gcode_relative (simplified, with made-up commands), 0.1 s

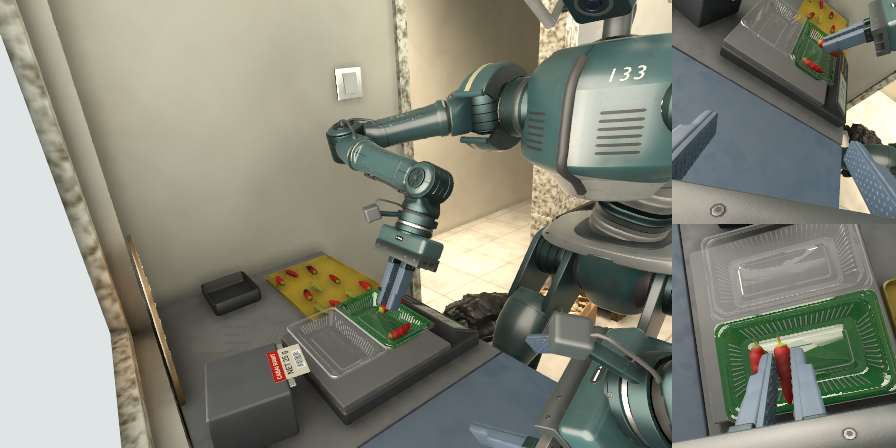R 436 -120 94, 49 0 -87, -1 -100 0, 13. L 485 147 131, -5 -85 -52, -94 -14 32, 110. Base. Camera 780 341 438, -47 -82 -32, -84 52 -12

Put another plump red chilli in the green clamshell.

T1 G91 G1 X0.8 Y0.6 Z-8.4 A0.0 B0.0 C0.0 S10.2
